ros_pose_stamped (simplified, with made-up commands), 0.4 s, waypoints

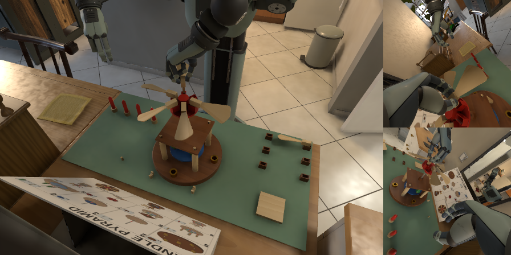R 508 -200 302, 0 0 -100, 82 57 0, 31, tips 13 18 105, 20 61 105, 5 61 105, -9 34 56. L 537 43 298, -3 -2 -100, -41 91 -1, 7, tips 13 -28 104, 20 -48 105, 6 -48 106, -8 -36 47. Base. Camera 968 244 646, -61 -25 -75, -36 93 -2
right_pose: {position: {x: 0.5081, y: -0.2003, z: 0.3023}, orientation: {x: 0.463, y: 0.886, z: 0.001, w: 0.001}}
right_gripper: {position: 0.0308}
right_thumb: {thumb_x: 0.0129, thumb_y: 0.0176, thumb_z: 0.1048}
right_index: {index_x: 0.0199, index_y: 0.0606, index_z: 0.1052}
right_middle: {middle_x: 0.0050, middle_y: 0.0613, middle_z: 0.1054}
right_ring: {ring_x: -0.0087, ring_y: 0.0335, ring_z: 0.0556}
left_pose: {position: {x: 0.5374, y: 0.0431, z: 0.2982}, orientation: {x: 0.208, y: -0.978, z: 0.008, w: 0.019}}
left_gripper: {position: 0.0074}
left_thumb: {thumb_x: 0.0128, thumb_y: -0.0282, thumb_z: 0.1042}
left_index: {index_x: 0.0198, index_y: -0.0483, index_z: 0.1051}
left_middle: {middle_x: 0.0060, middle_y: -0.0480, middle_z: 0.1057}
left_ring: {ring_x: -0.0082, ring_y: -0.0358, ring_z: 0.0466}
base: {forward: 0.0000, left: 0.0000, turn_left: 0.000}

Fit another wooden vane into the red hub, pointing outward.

right_pose: {position: {x: 0.5080, y: -0.2002, z: 0.3024}, orientation: {x: 0.463, y: 0.886, z: 0.001, w: 0.001}}
right_thumb: {thumb_x: 0.0123, thumb_y: 0.0170, thumb_z: 0.1052}
right_index: {index_x: 0.0198, index_y: 0.0613, index_z: 0.1051}
right_middle: {middle_x: 0.0050, middle_y: 0.0620, middle_z: 0.1055}
right_ring: {ring_x: -0.0087, ring_y: 0.0335, ring_z: 0.0557}
left_pose: {position: {x: 0.5373, y: 0.0450, z: 0.2968}, orientation: {x: 0.181, y: -0.983, z: 0.016, w: 0.015}}
left_gripper: {position: 0.0000}
left_thumb: {thumb_x: 0.0137, thumb_y: -0.0396, thumb_z: 0.1005}
left_index: {index_x: 0.0188, index_y: -0.0426, index_z: 0.1032}
left_middle: {middle_x: 0.0052, middle_y: -0.0419, middle_z: 0.1030}
left_ring: {ring_x: -0.0081, ring_y: -0.0354, ring_z: 0.0470}
base: {forward: -0.0001, left: -0.0001, turn_left: 0.000}
